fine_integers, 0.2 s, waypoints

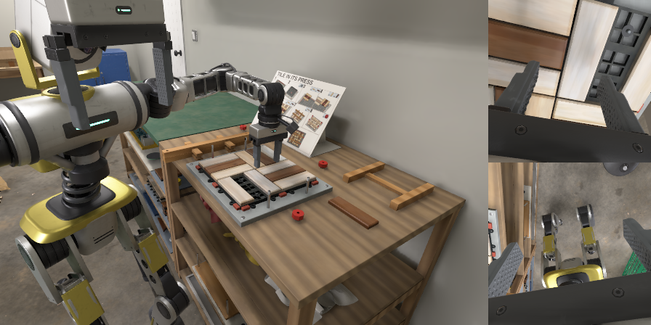R 394 -86 1258, 0 0 -100, 0 -100 0, 110. L 317 402 956, 0 0 -100, -38 -92 0, 64. Base. Camera 718 -288 1364, -51 72 -46, 81 58 2
39382,-8638,125776,-31414,17,-26,11000,31699,40223,95562,30797,-6088,30,6409,0,0,0

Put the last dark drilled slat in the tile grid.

39424,-8632,125760,-31415,18,-14,11000,37104,41407,96562,30806,-6098,20,6409,3,-4,-2
